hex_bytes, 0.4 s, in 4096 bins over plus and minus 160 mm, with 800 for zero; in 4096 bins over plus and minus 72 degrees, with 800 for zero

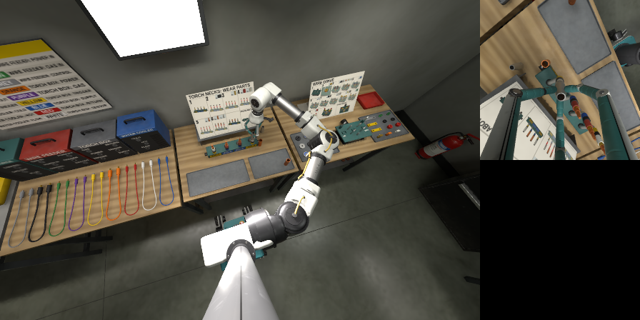R 83 866 557, -3 100 -2, -74 -3 -68, 19, tips 0 -14 199, 14 9 199, -15 9 199. Base. Camera 1072, 0 92 40, 100 0 0

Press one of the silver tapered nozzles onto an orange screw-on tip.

8097F9814800800800FA180080080080080080080D810800800800800
